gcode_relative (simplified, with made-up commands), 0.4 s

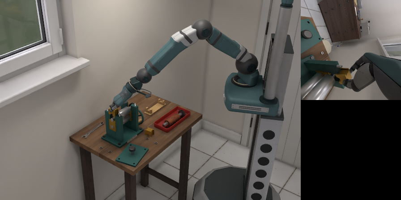R 696 312 205, 53 -25 -81, 41 91 -1, 12, tips 15 28 124, 15 64 125, 7 45 63. Base. Camera 168 1896 1266, 18 -84 -52, -98 -21 0

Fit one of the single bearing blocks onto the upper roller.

G91 G1 X0.5 Y-0.7 Z-3.9 A0.0 B0.0 C0.0 S0.0
